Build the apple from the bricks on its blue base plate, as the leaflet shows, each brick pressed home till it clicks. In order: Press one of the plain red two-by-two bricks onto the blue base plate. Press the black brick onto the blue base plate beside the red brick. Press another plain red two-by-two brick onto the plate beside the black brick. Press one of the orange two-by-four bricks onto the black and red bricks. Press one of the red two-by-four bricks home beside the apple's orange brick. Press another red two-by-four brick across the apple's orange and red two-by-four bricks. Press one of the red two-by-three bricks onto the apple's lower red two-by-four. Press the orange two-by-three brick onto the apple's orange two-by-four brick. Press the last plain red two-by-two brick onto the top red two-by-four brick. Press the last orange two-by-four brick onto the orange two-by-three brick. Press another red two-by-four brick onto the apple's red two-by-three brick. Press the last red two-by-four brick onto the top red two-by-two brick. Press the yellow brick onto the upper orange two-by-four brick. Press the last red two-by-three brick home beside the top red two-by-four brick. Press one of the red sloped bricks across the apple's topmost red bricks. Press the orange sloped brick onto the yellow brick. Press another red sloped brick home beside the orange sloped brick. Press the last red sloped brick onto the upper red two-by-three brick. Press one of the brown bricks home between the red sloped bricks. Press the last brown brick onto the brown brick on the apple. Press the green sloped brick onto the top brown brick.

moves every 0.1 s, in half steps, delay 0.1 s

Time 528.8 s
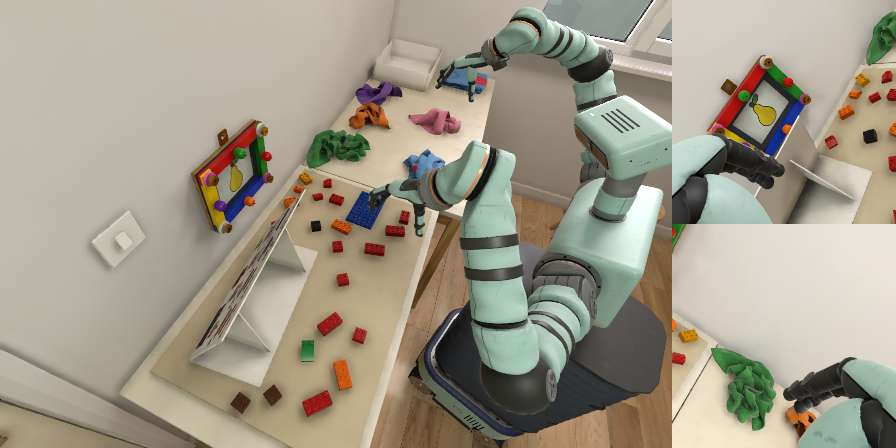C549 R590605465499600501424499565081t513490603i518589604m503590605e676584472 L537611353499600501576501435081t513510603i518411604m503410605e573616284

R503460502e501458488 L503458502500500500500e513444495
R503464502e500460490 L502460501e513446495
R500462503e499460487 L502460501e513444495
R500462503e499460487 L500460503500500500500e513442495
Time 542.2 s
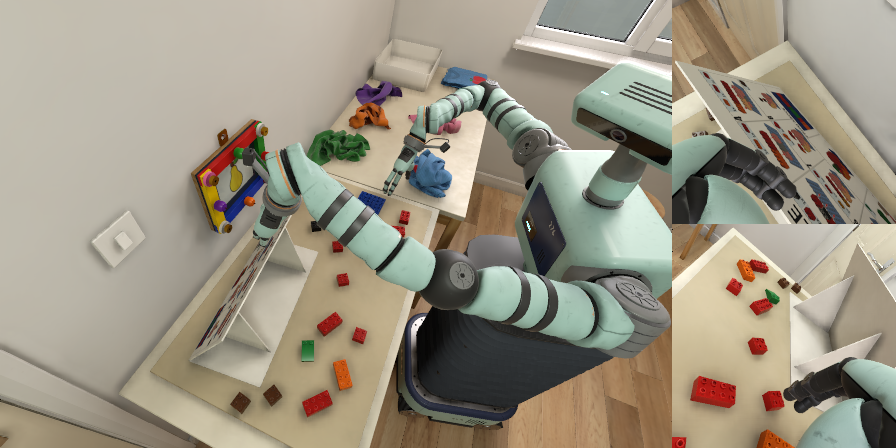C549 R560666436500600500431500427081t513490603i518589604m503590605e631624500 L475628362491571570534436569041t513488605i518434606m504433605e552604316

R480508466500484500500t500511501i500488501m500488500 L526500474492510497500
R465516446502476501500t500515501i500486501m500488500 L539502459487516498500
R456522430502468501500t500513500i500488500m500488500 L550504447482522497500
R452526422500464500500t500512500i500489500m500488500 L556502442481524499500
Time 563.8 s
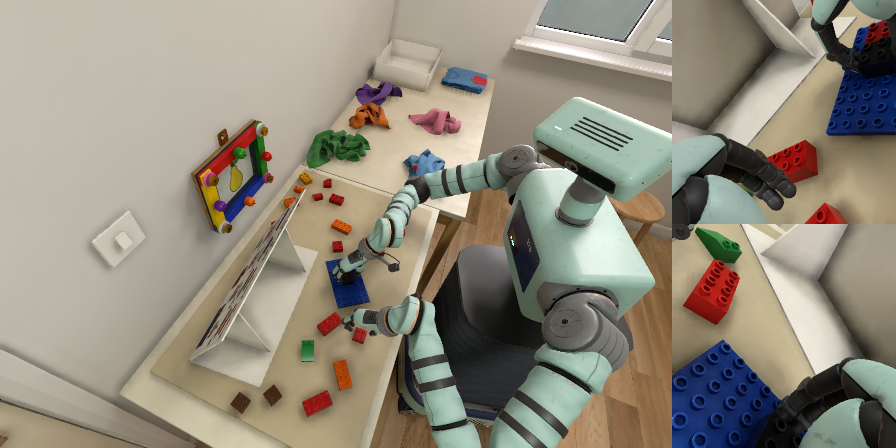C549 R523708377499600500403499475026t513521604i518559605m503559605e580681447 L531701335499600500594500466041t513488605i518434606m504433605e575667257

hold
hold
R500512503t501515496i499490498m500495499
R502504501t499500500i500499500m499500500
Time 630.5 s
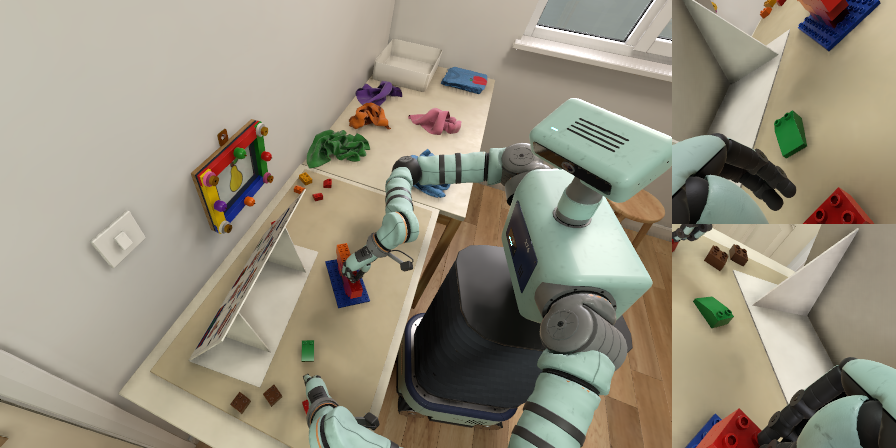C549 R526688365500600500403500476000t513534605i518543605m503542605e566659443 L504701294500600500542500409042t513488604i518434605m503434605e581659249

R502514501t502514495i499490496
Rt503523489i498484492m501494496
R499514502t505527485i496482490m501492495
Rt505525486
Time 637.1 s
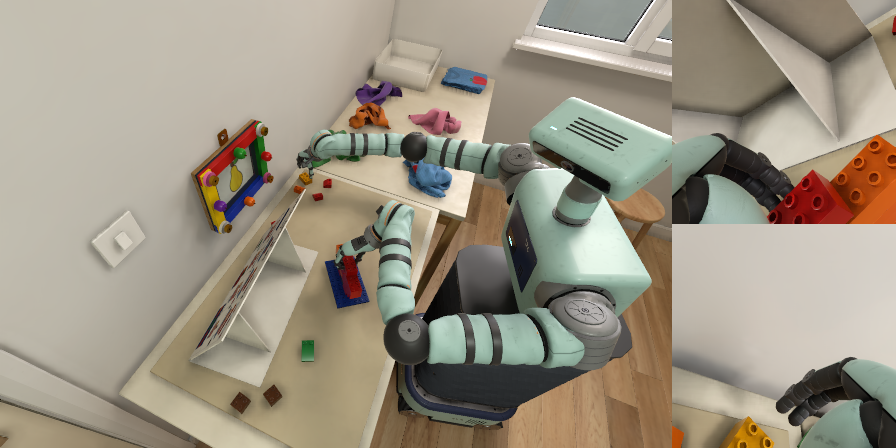C549 R486701487500600500443500582057t513505604i518574605m504575605e575653466 L523688378499600499596501527026t513479604i518441605m503440605e546648309

L501526498i499520493
hold
hold
L504516498
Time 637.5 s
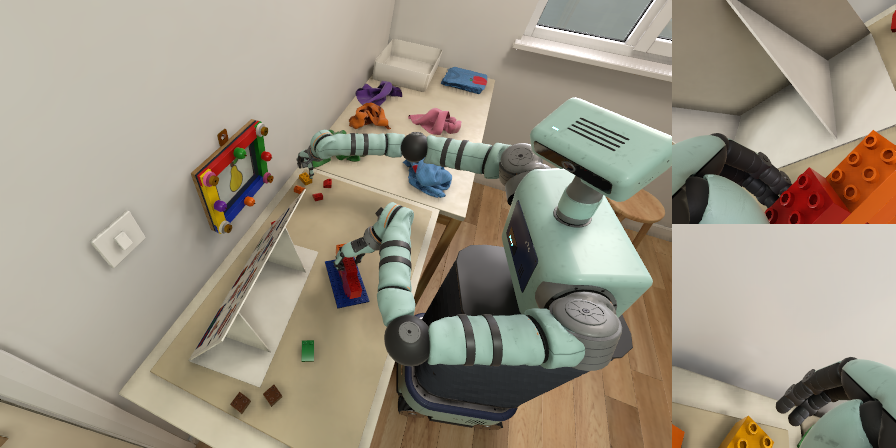C549 R486701486500600500443500582057t513505604i518574605m504575605e574653466 L523690378498600499596502527025t513479604i518442605m504441604e546649309

hold
R501496498500498500500t500504500i500496500m500497500 Lt502477493i499515496m500507498
R501496498501490498500t500506500i500494500m500495500 L504510498t501492498i500505499m500503499
R501496498502482497500t500506500i500494500 L504504498t500501500i500499500m500499500
R501496498503474495500t500505500i500495500m500495500 L502502497t500502500i500499500m500499500
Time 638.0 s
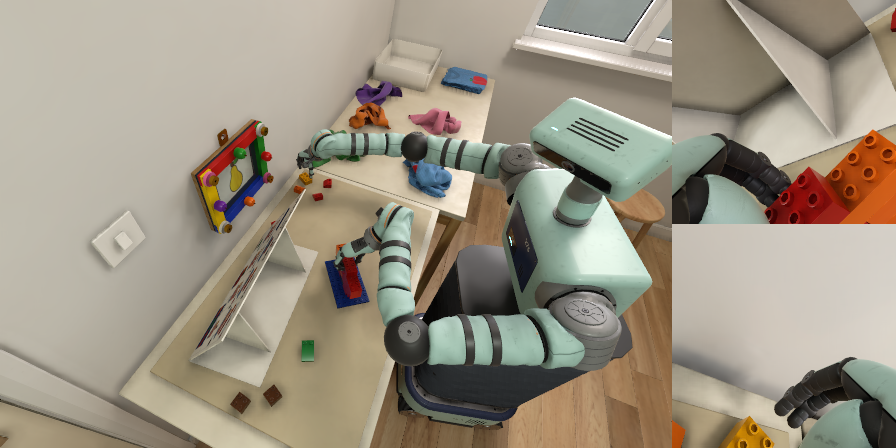C549 R486701486501600501440500580052t513507604i518571605m504573605e575653466 L523690378499600499596502527026t513479604i518441605m504440604e546649309

R502494497506466495500t500501500i500499500m500500501 L502498497t500502500i500499500m500499500
R505494496506464495500t500506500i499496500m500498500 L504492498t500502500i500498500m500498500
R505494496506464495500t500501500i500499500m500498500 L504486498t500506500i500494500m500494500
R505496496505462496500t500506499i500496500 L504470498t500506500m500494500
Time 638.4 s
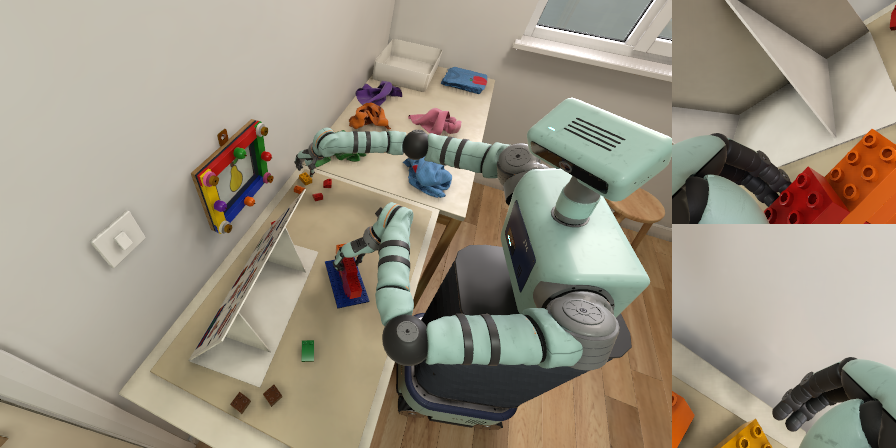C549 R485701486504600505423500564045t513511604i518567605m504570606e577653470 L523690378499600499596501527031t513483604i518439605m504439605e546649309

R503496495505462496500t500499500i500501500m500498500 L503456495
R504496498508464496500i500501500 L507456483500504500500t500502500i499499500m499499500e495458482
R504496498507464497500 L514466466500512500500
R503496495507464497500 L524484438500522500500
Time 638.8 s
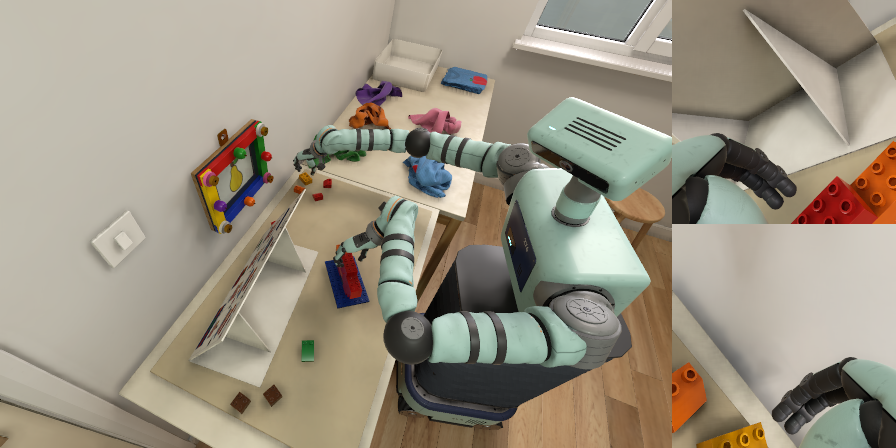C549 R486701487505599513407500536041t513513604i518566605m504567605e580653473 L523682375499600499597501524042t513488604i518434605m504433605e545641307

R505496493508464499500 L532502417501528498500
R505496493508464499500 L535520409501530498500
R505496496508464499500 L533536411498532499500e548566390
R504498498507462500500 L531552421498528499500e559580402
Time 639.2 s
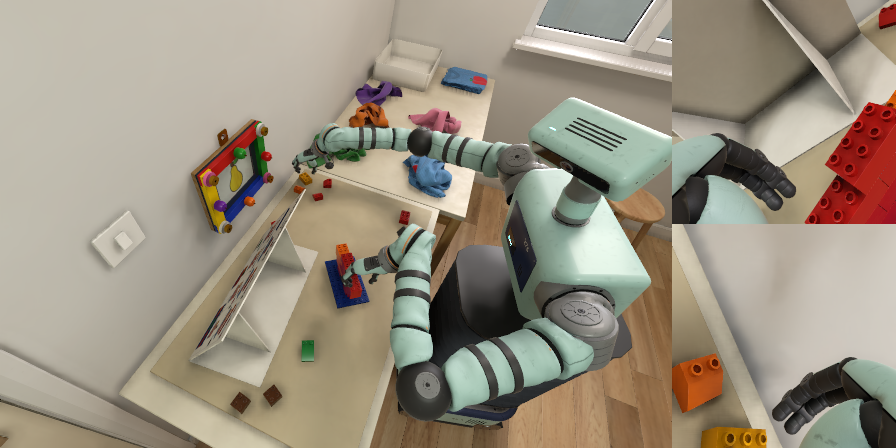C549 R486701486502598520400500509041t513513604i518566605m504567605e582654475 L530684358499600500600501503042t513488604i518434605m503433605e549645287

R504498498507462500500 L526562432500522500500e564570416
R506498499507464500500 L520554451500516500500e554548438
R506496499508464503500 L513538468498512499500
R506498499508464503500 L509520484
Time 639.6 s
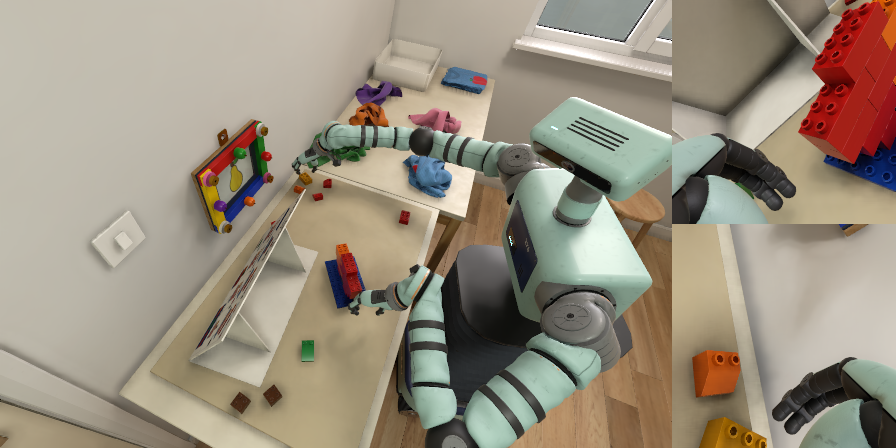C549 R486700486495597525402500480041t513513604i518566605m504567605e583654476 L535696345499600500599501487042t513488604i518434605m503433605e562659268

R504498498508464503500 L503506495
R504498498508464503500
R506498499508464503500
R506498499506470502500
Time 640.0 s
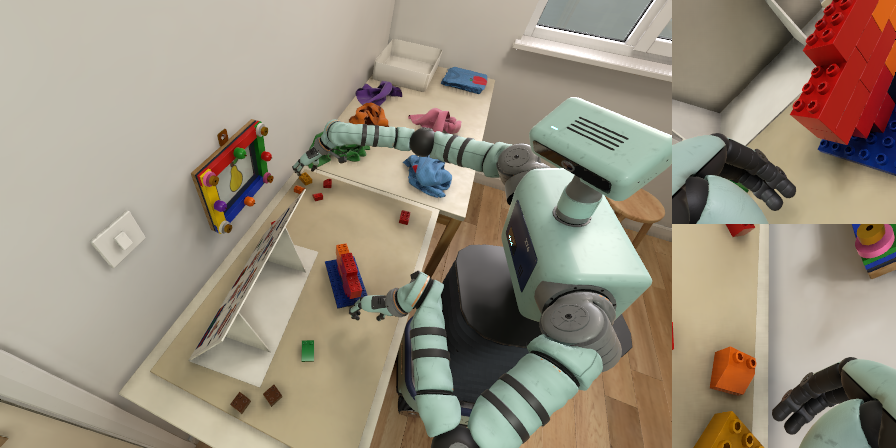C549 R486701486485595528411500454041t513513604i518566605m504567605e584655477 L535698344500600500599500485042t513488604i518434605m503433605e564661265

R505496496503480502500
R504494498502490501500
R504496498
hold
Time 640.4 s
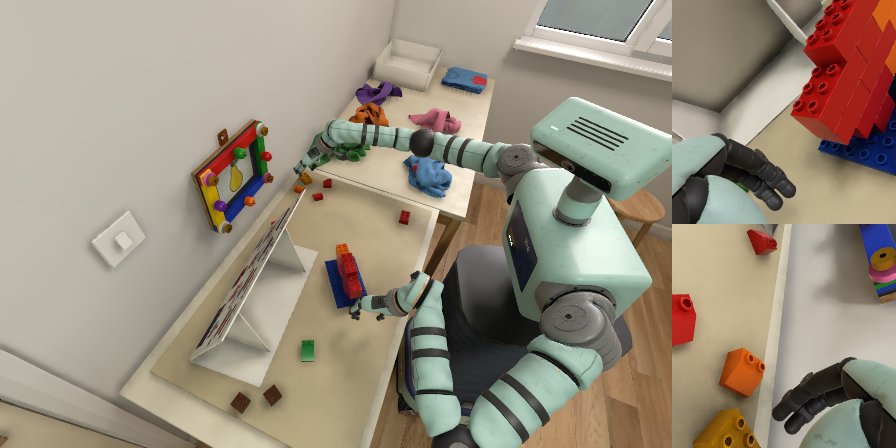C549 R486701486481594528418500443041t513513604i518566605m504567605e584656477 L535698344500600500599500485042t513488604i518434605m503433605e564661265

hold
R501508498
R501520498
R503526500
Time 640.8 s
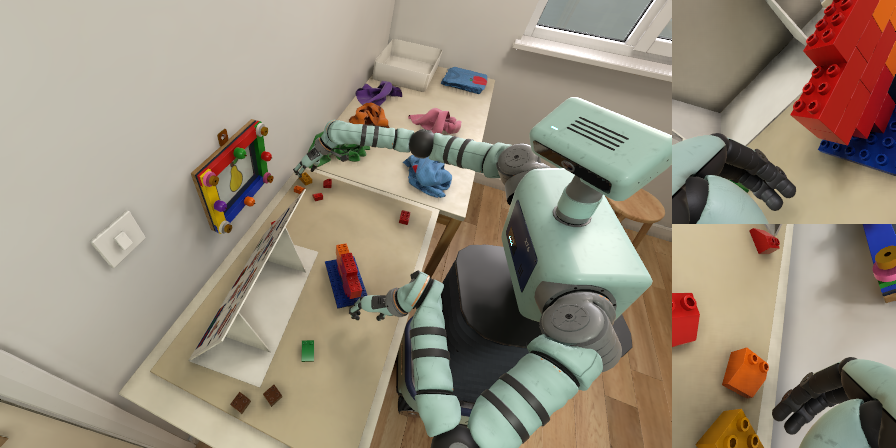C549 R486702486481594528418500443041t513513604i518566605m504567605e584656476 L535698344500600500599500485042t513488604i518434605m503433605e564660265

R502526497
R502520497
R504512498t500503500i500498500m500497500
R504506498t500508500i500492500m500492500
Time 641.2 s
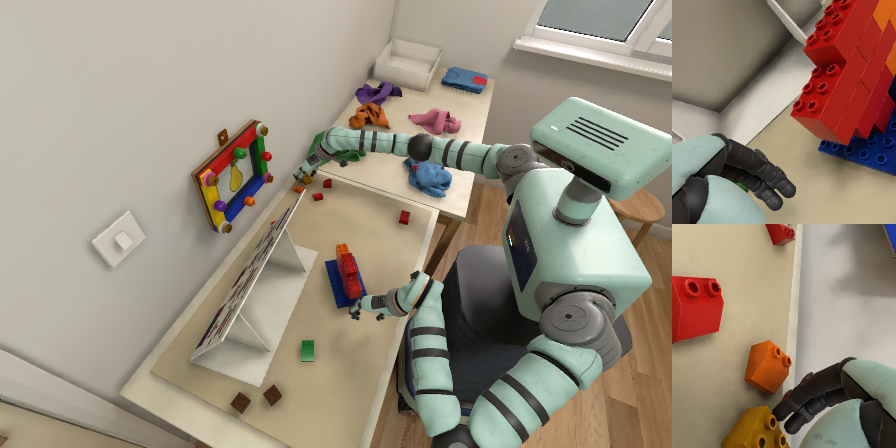C549 R486708486481594528418500443041t513513604i518566605m504567605e583659474 L535698344500600500599500485042t513488604i518434605m503433605e564661265

Rt500512500i500488500m500488500
Rt500503500i500496500m500497500
R504490498t500506498i500497499m500499499
R505472496t501515496i499494498m500497498
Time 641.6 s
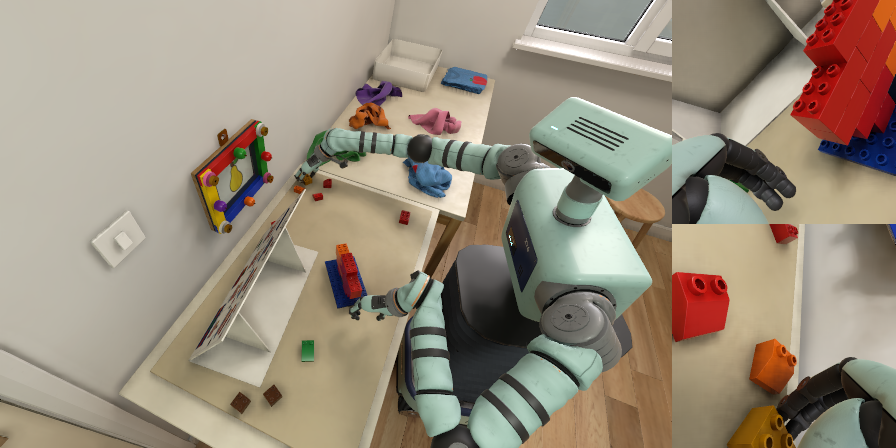C549 R486709486481594528418500443029t513518605i518559605m504559606e583659474 L535698344500600500599500485042t513488604i518434605m503433605e564660265

R506452492t502522494i499488497m500494498e506480516
R513442468502504501500t502519495e518478530
R523442440500506500500t502520495i500486497m500492498e527480531
R531452421499508502500t502519494
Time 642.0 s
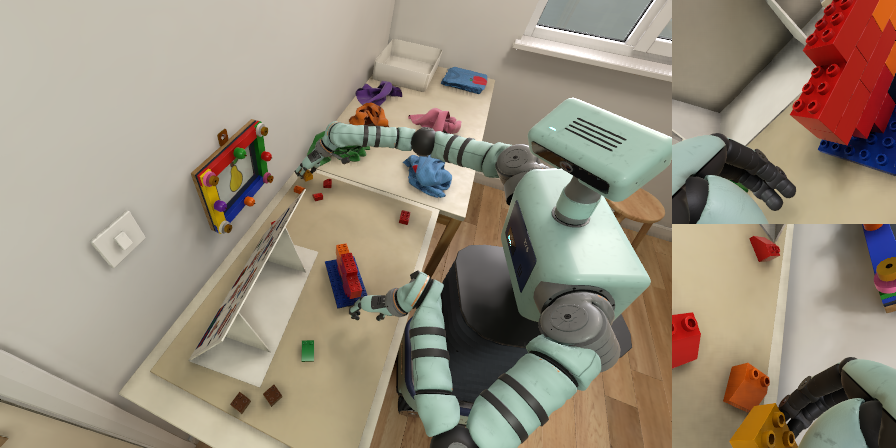C549 R487701483481594529417500444026t513521604i517560605m504560605e586656479 L535698344500600500599500485042t513488604i518434605m503433605e564661265

R535466409499510502500
R536476403498510499500
R535480402498510499500
R534478404500510500500
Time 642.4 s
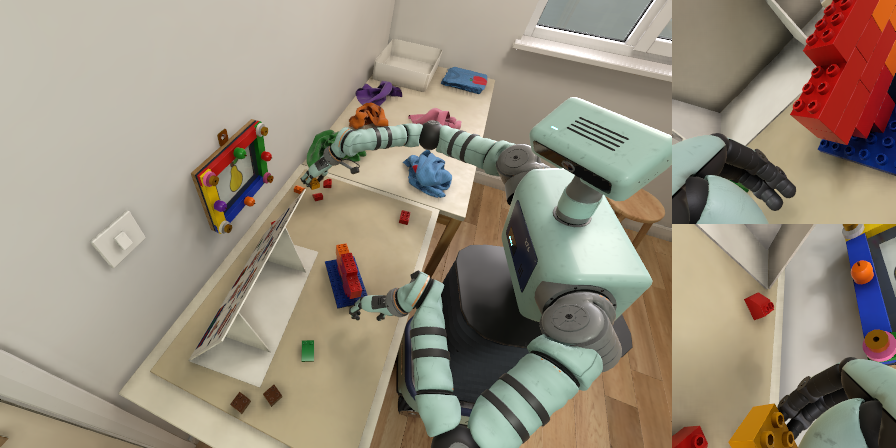C549 R495693461483594530413500451026t513521604i518559605m503560605e591653484 L535698344500600500599500485042t513488604i518434605m503433605e564661265

R534472404500510500500
R535468405498510499500
R535470405498510499500
R534472404498510499500
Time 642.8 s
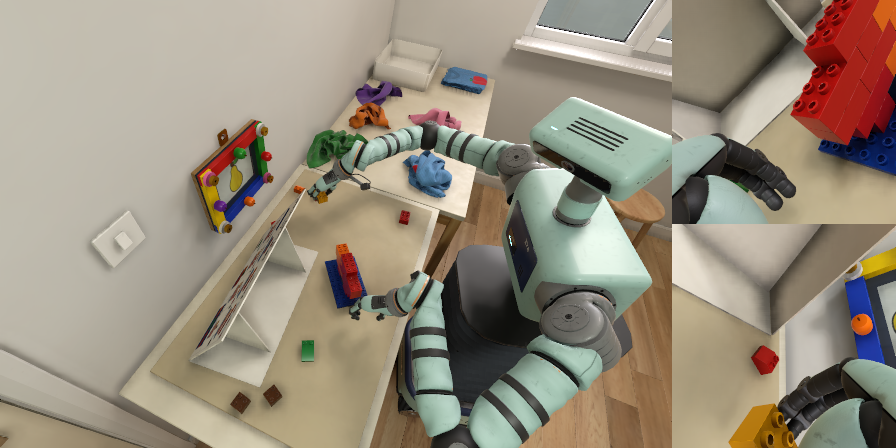C549 R502687440485594531409500458026t513521604i518559605m503560605e589652482 L535698344500600500599500485042t513488604i518434605m503433605e564661266

R534474404500510500500
R535476405500510500500
R535478405498510499500
R534480404498510499500
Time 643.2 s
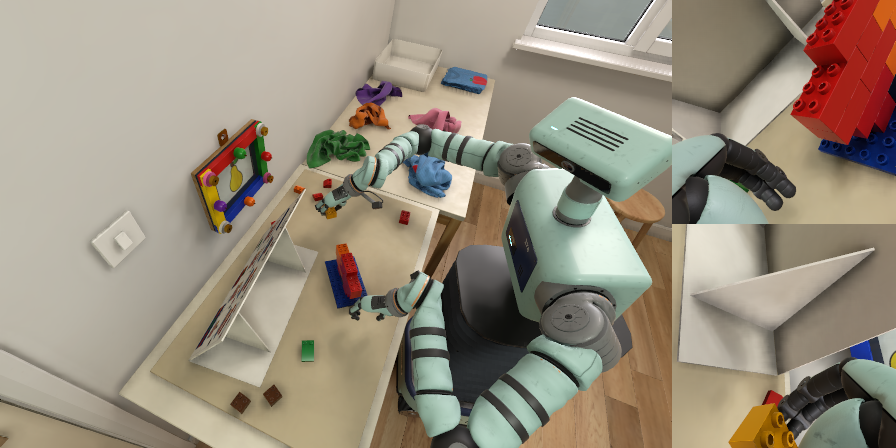C549 R509683419488594532406500465026t513521604i518559605m503560605e581651474 L535698343500600500599500485042t513488604i518434605m503433605e564661266

R536482403500510500500
R535484405500510500500
R532488413498510499500
R525500437498508499500
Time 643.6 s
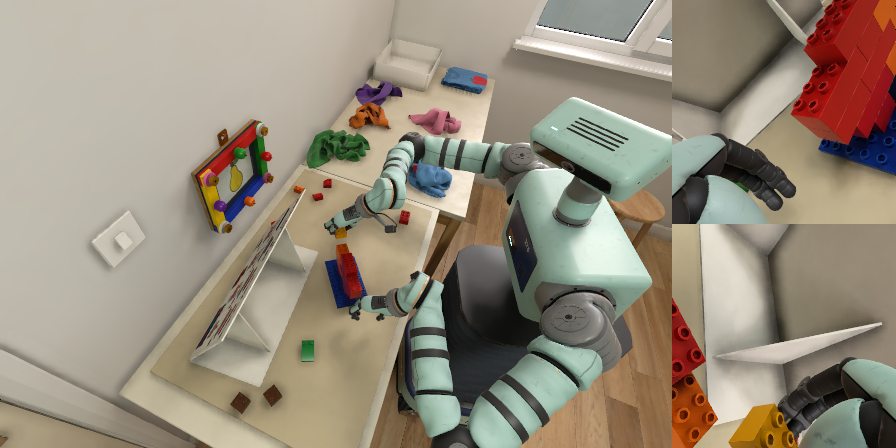C549 R517679398490594533404500472026t513521604i518559605m503560605e571649461 L535698343500600500599500485042t513488604i518434605m503433605e564661266

R517510463
R509508484
R505502496
hold
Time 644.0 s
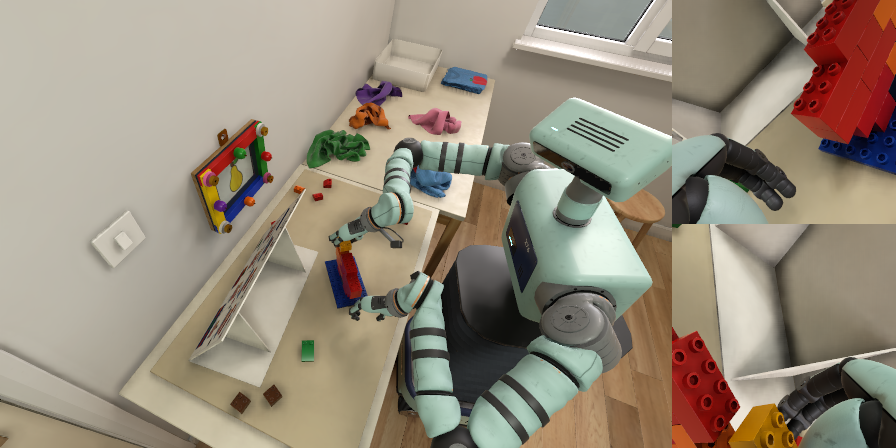C549 R519681390491594533403500475026t513521604i518559605m503560605e567649453 L535698343500600500599500485042t513488604i518434605m503433605e564661266

hold
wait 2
R500498503
R501498506
hold
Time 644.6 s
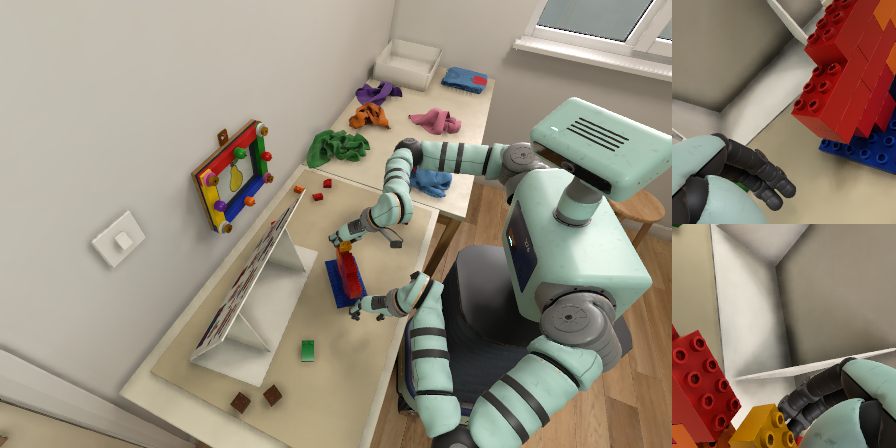C549 R519681390491594533403500475026t513521604i518559605m503560605e567650453 L535698343500600500599500485042t513488604i518434605m503433605e564661265

R502496501
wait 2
R504500501497500500500
R506502499494498501500t501519494i499486496
R504504501
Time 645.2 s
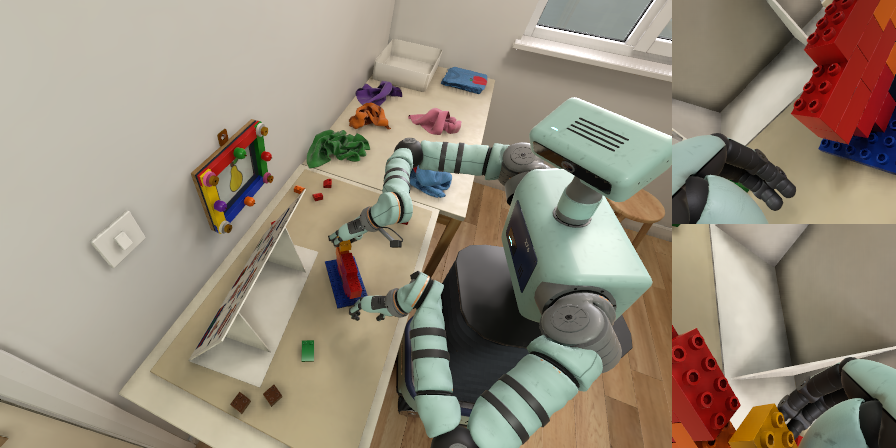C549 R519681391491594533403500475026t513521604i518559605m503560605e567650453 L535698343500600500599500485042t513488604i518434605m503433605e564661265

R503508500
R503516500
R503518500
R503516500
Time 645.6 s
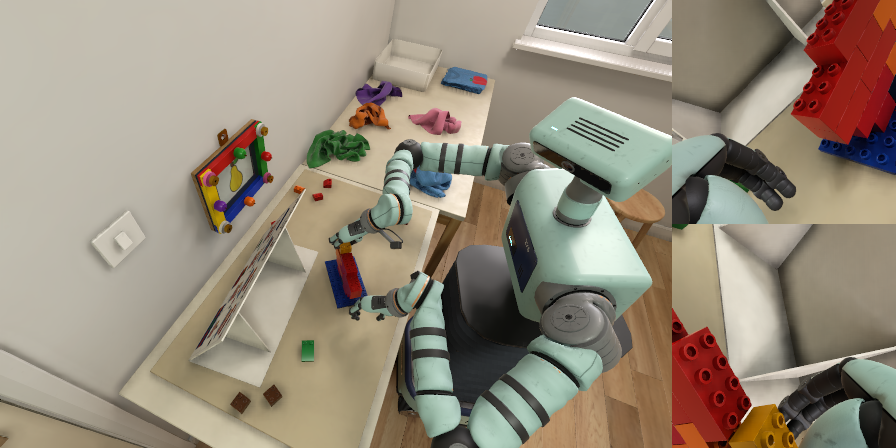C549 R519685390491595530403499474026t513521604i517559605m503560605e568652454 L535698343500600500599500485042t513488604i518434605m503433605e564661265

R503512500
R503510500
R503510502
R503512502
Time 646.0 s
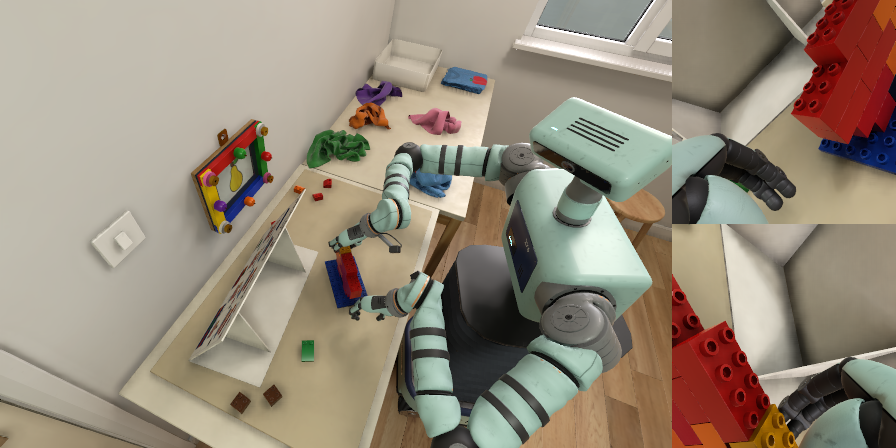C549 R519688390491595530403499474026t512521604i517559605m503560605e569654454 L535698343500600500599500485042t513488604i518434605m503433605e564661265

R502514501
hold
R502510504
hold
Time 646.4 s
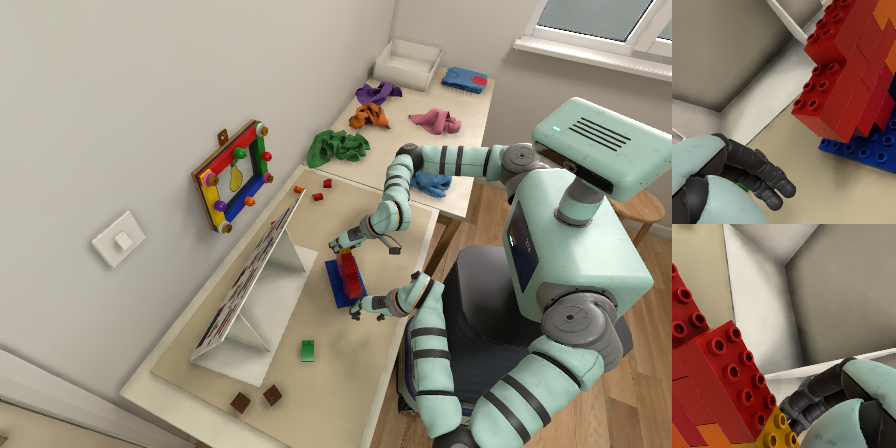C549 R520689390490595531403499474026t511520604i517559605m503559605e569655454 L535698343500600500599500485042t513488604i518434605m503433605e564661266

hold
R502512504t503523492i500484495m501491497
R502514504t504527491i500482494m501490497
R503516502t504528490i500481494
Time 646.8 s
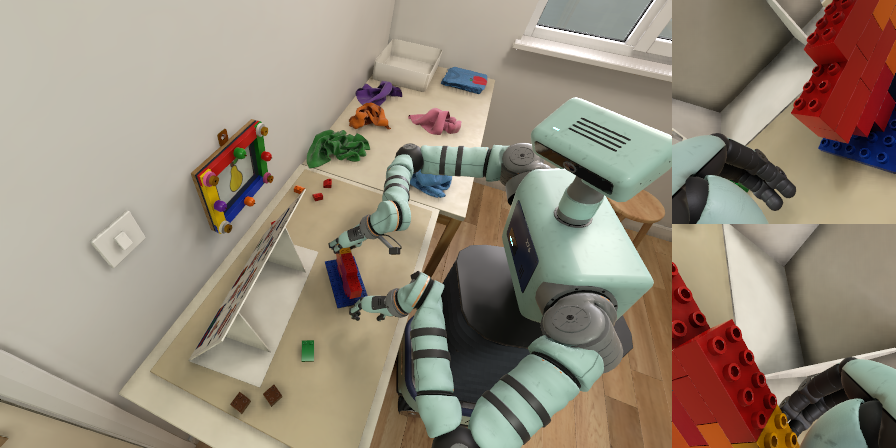C549 R519689390490595531403498474026t511521604i517559605m503559605e569655454 L535698343500600500599500485042t513488604i518434605m503433605e564661266

R503518502t504529489i500482494m500490497
hold
R502516504
hold
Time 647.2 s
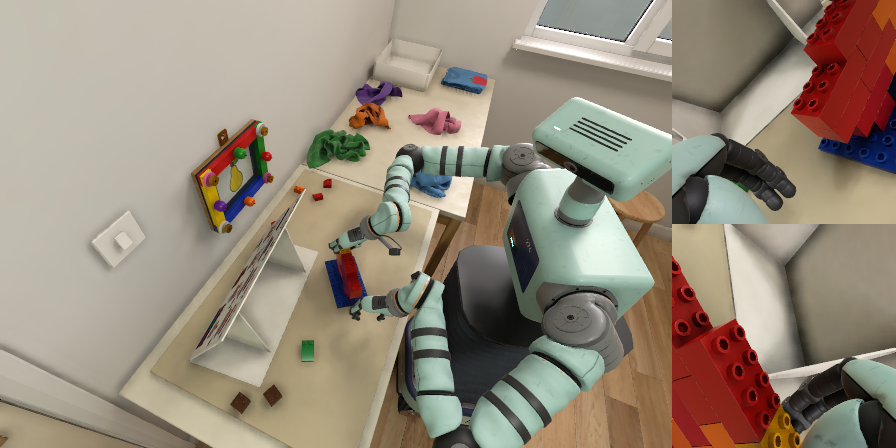C549 R520690390490595531403498474025t510521604i516559605m503559605e569656454 L535698343500600500599500485042t513488604i518434605m503433605e564661266

hold
R502510504t503515496i500490498m500495499
R502504504t500500499i500499500m500499500
R502502504t500499500i500501500m500501500
R502500504t500499500i500502500m500502500 L502492504
R503494502t500499500i500502500m500502500 L510478517503502500500
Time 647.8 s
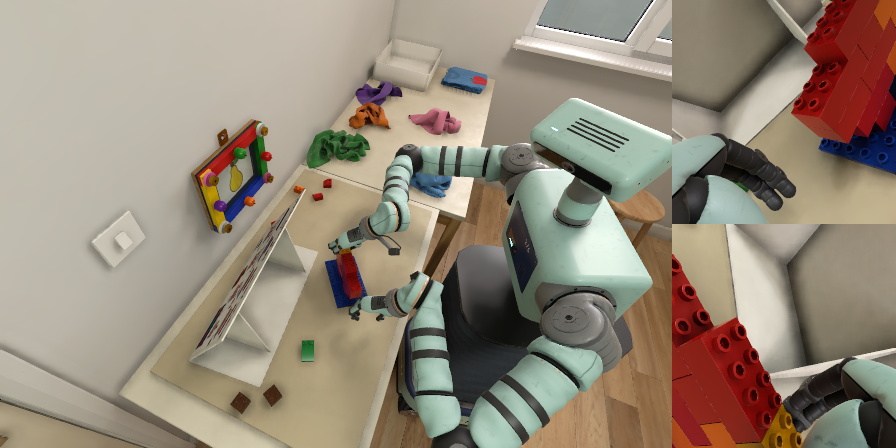C549 R519690390491595531403499474029t510518603i516560605m503560605e569656454 L535698343500600500599500485042t513488604i518434605m503433605e564661266

R503488502t500498500i500503500m500503500 L517464534506502499500
R503470502t501494500i500506500m500505500 L525450552508502499500
R502452504t502494501i501505500 L530444568511502498500
R496456519498498499500t502496501i501502500 L534460580511502498500
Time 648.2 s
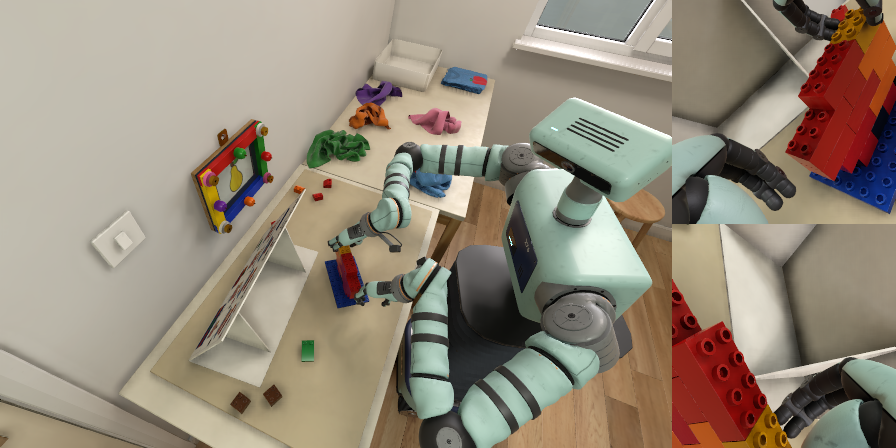C549 R520686390491595531403499474037t511515604i516565605m503565605e569654454 L539690352501600505599500484042t513488604i518434605m503433605e559658271

R491468540494498498500 L538480588514504498500
R483486569492498497500i501500500 L540498592514504498500
R477502592490496498500 L540512592514504498500
R473512601488496496500 L539518591514504498500
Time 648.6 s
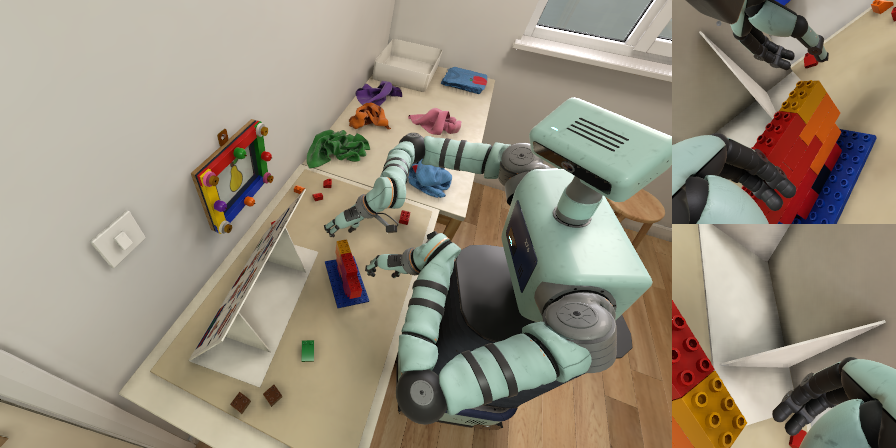C549 R516681401492596526404500472041t512512605i518566605m503566605e572651462 L547687372503599514598500482042t513488604i518434605m503433605e551657288

R472514602488496496500 L540516589515504496500e505544577
R474518599488496496500 L540514589515504496500
R474522596490496498500 L539514586516504499500
R474524596491496496500 L539514586516504499500
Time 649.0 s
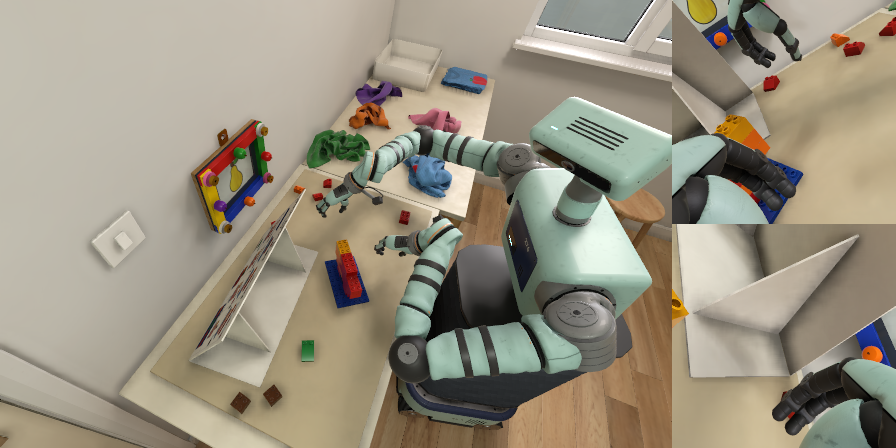C549 R510685424494599516405500469041t512512605i518566605m503566605e583653476 L555691393506597524598500479042t513488604i518434605m503433605e551665306

R474528596491496496500 L538516588515504496500
R473532594488496496500 L538514588515504496500
R474534592490496498500 L538514588517504497500
R475536590491496496500 L538514588517504497500
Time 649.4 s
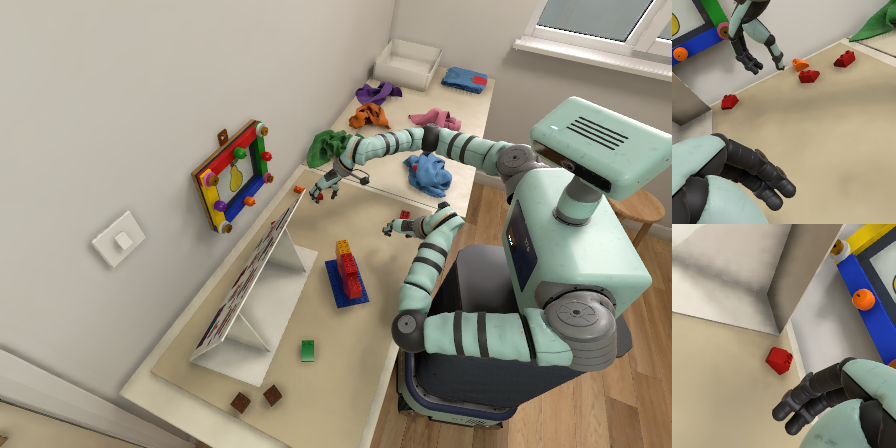C549 R504692445497600507406500466041t512512605i518566605m503566605e591655483 L564695413509594534597500476042t513488604i518434605m503433605e556671323

R477536584491496496500 L538514585515504496500e525508562
R482530568494498498500 L536514584515504496500e525502559
R488520545496498499500 L536514581514504498500e527498556
R495508521 L528510564512504496500e515486545
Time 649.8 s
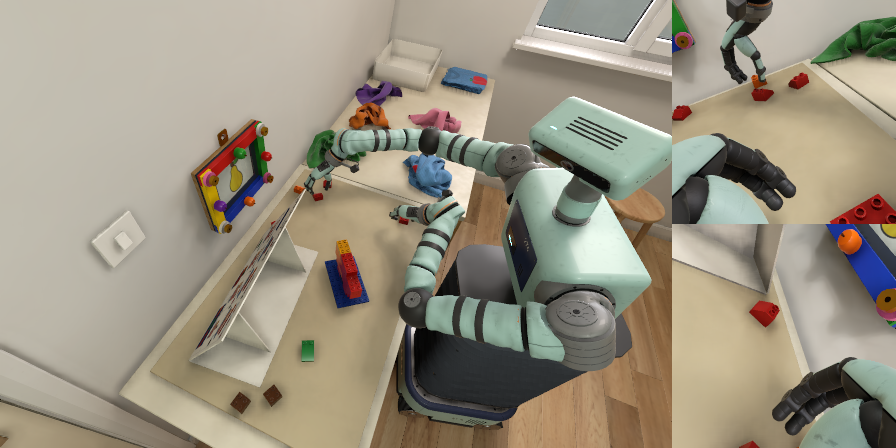C549 R499700462500600500407500464041t512512605i518566605m503566605e592658483 L572699433513589543596500473042t513488604i518434605m503433605e562673338

L520506544510502497500e503476531
R502496497 L509502521e498482516
hold
L501498498502500501500
